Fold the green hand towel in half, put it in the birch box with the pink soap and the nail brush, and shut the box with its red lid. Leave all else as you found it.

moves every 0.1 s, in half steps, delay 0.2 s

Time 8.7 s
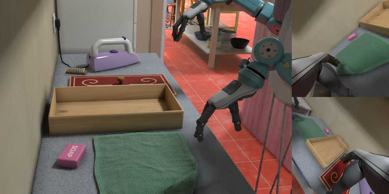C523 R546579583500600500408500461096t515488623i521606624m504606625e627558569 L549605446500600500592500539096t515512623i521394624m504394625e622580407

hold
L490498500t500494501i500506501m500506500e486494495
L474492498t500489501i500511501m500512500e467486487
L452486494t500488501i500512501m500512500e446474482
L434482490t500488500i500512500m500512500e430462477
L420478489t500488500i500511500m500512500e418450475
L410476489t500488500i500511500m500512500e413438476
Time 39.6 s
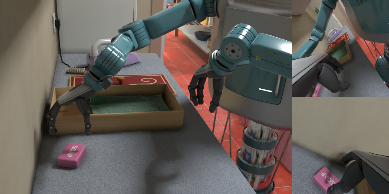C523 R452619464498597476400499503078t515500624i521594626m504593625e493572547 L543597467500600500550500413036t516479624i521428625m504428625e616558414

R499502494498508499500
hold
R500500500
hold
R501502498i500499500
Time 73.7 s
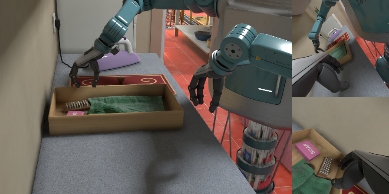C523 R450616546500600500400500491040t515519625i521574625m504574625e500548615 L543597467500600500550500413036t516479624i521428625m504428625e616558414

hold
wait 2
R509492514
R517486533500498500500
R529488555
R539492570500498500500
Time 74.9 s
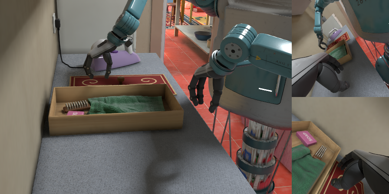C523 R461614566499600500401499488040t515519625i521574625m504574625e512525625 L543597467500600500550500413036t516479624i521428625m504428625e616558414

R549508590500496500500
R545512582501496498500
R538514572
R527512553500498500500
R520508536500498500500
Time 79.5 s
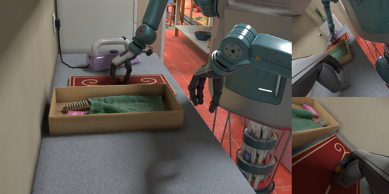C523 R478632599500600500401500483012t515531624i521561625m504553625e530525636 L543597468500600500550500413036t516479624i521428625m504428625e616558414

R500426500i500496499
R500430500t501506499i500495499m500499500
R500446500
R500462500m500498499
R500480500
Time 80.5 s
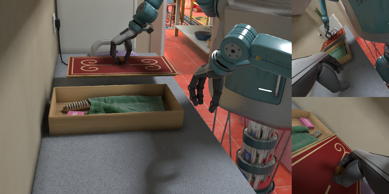C523 R478610599500600500401500483011t515531624i521561626m504553625e538506631 L543597468500600500550500413036t516479624i521428625m504428625e616558414

R497500435
R498500420502500501500
R498500413
R498500410
R498500408502498501500
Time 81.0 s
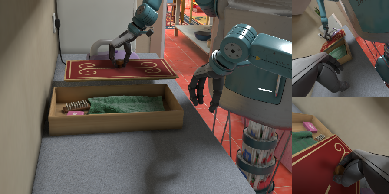C523 R478610586500600501401500483011t515531624i521561626m504552624e530508630 L543597467500600500550500413036t516479624i521428625m504428625e616558414

R498500408
R496500409
R496500409502500501500
R498500410
R498500410
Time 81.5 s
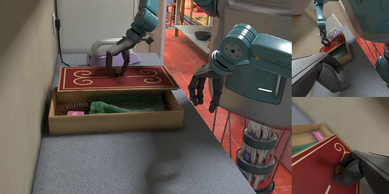C523 R477611562499600502402499483011t515531624i521561626m504552624e514522626 L543597467500600500550500413036t516479624i521428625m504428625e616558414

R497498412500500503500
R498498418
R499500436
R500500454
R500498477
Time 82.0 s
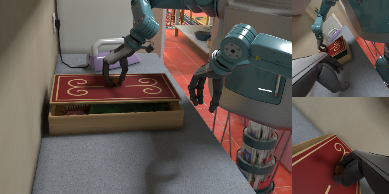C523 R476611539498600503402498483011t515531624i521561626m504552624e500549614 L543597467500600500550500413036t516479624i521428625m504428625e616558414

hold
hold
hold
R500498500
hold
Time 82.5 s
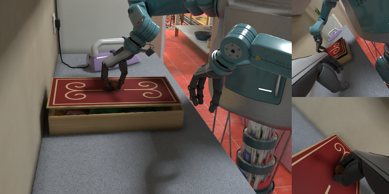C523 R476612533498600503402498483011t515531624i521561626m504552624e497556609 L543597468500600500550500413036t516479624i521428625m504428625e616558414

R500502500502500501500
R500508500t500506498m500500501
R500512500
R500512500501500498500
R500512500
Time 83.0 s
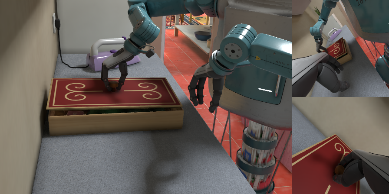C523 R476613533497600504402498483011t515531624i521561626m504553625e497557609 L543597467500600500550500413036t516479624i521428625m504428625e616558414

R500510500m500499499
R503504500
R506500499
R508502499
R508500499
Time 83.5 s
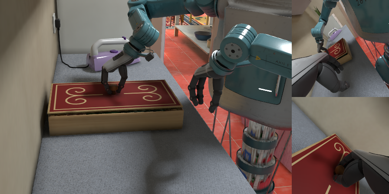C523 R476616533498600504402498483011t515531624i521561626m504553625e497558608 L543597467500600500550500413036t516479624i521428625m504428625e616558414

R505500496
R503500492
R502500491
R502498491501500498500
R500498493
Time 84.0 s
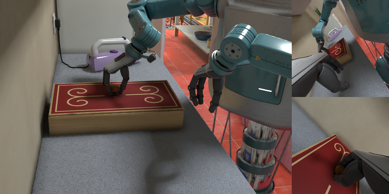C523 R478616531498600504402499483010t515531624i521561626m504553625e497560607 L543597467500600500550500413036t516479624i521428625m504428625e616558414

R501500496
R501502498498500499500
R501504498
R501506498497500500500
R500506500
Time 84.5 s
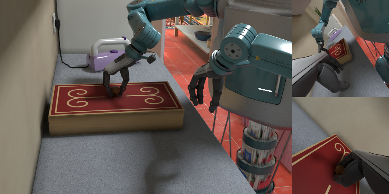C523 R478617531499600504401500483011t515531624i521561626m504553625e497561606 L543597468500600500550500413036t516479624i521428625m504428625e616558414

R500502500498500499500
R500502500
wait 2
Rt501503500i500498499
R500500500t500499500i499500500
R500498500i500501500m500501500
Rt500498500i500502500m500502500
R500498500t500498500i500502500m500503500
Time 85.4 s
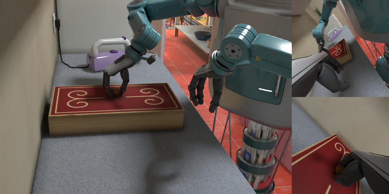C523 R478618530499600503401500483012t515530624i521562626m504553625e497561606 L543597467500600500550500413036t516479624i521428625m504428625e616558414

R500496500t500497500i500503500m500504500
Rt500492500i500508500m500513500
Rt500486500i500512500m500516500
R500498500t501486501i500513500m500519501
R500496500t501492501i500508500
R500484500t500498500m500507500
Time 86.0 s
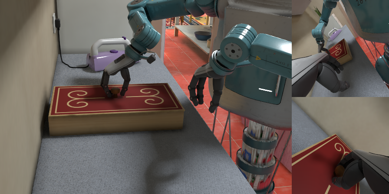C523 R478617530499600503401500483031t514522624i521570626m504565625e497560606 L543597467500600500550500413036t516479624i521428625m504428625e616558414

R500468500t500501500
R500448500
R502436501
R500432500
R500436500
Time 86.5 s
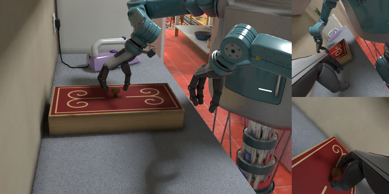C523 R478611530499600503401500483048t515515625i521578626m504578625e497558607 L543597467500600500550500413036t516479624i521428625m504428625e616558414

R500450500
R500466500
R500482500
hold
hold
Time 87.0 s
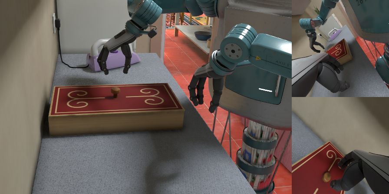C523 R478596531499600503401500483048t515515625i521578626m504578625e495554607 L543597467500600500550500413036t516479624i521428625m504428625e616558414

hold
hold
hold
hold
hold
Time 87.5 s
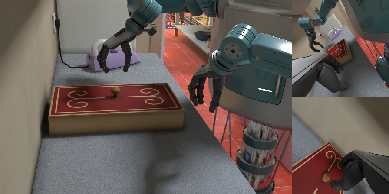C523 R478595531499600503401500483048t515515625i521578626m504578625e495554606 L543597467500600500550500413036t516479624i521428625m504428625e616558414

hold
hold
hold
hold
hold
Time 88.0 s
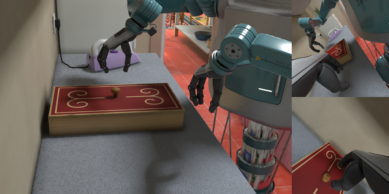C523 R478595531499600503401500483048t515515625i521578626m504578625e495554606 L543597467500600500550500413036t516479624i521428625m504428625e616558414

done
